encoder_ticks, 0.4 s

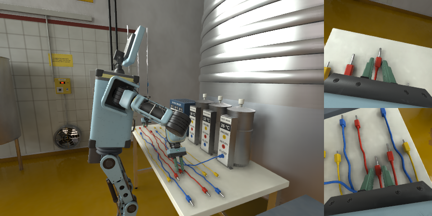R joints 75 48 -110 112 -130 97 -12, 315 -350 20, -3 -57 -82, -100 3 1, 24. L joints 87 69 -125 98 -134 70 -39, 345 568 21, 2 58 -82, 100 -4 0, 24. Torso joints 512. Base. Camera -92 -1095 546, 35 92 -18, 93 -36 1
2898,2595,793,3321,574,3155,1909,24,3043,2828,629,3162,521,2849,1599,24,512,0,0,2048

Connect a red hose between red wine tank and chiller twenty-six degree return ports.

2893,2592,791,3313,570,3148,1910,24,3036,2823,629,3155,520,2843,1604,23,512,0,0,2048
